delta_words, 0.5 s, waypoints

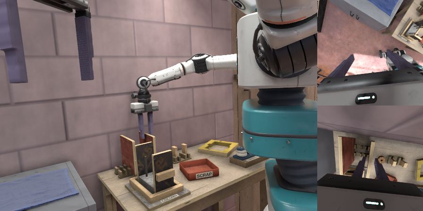R -76 270 1020, 0 100 0, 85 0 53, 34. L -166 -19 359, 0 100 0, 38 0 93, 128. Base. Camera 431, -1 12 99, 100 6 0

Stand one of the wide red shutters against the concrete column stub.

R down 20 cw 1 close 34 L left 1 B500500500
